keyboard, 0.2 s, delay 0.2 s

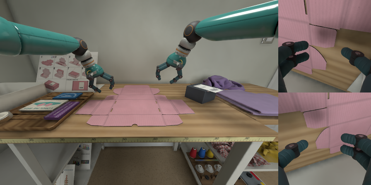R 144 126 503, -28 89 36, -95 -30 -1, 57, tips 0 -39 141, 12 35 137, -12 36 137. L -194 182 505, 30 92 26, -95 31 0, 57, tips 0 39 140, 12 -35 137, -12 -35 137. Base. Head 0 22. Camera 243, 0 37 93, 100 0 0

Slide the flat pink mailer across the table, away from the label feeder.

R> f4 x1 thumb 0 1 -2 L> x1 thumb 0 -2 -2
